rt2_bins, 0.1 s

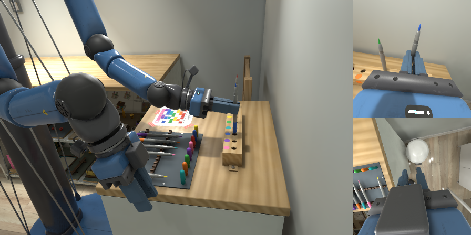R 510 -352 913, 34 0 -94, 0 -100 0, 24. L 664 -9 936, 99 0 -17, 0 -100 0, 10. Base. Camera 676 -674 1273, -24 85 -48, 97 22 -9

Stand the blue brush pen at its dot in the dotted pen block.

0 128 128 128 128 128 128 189 128 128 126 128 128 128 255 128 128 128
